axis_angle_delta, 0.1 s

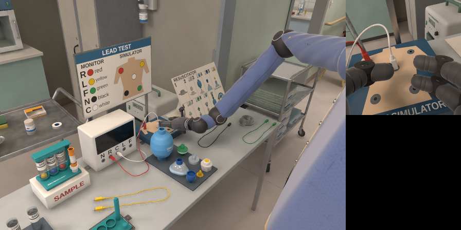R 941 -270 90, 92 -6 -38, -15 -97 -21, 24, tips 0 -24 158, 15 22 160, -15 22 160. Base. Camera 31 584 862, 61 -61 -50, -69 -72 2

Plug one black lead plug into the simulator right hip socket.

position: -1.2 -2.8 1.0; rotation: 0.86 0.22 -0.45 19.8; thumb: 0.0 0.0 0.0; index: 0.0 0.0 0.0; middle: 0.0 0.0 0.0
base: 0.0 0.0 0.0
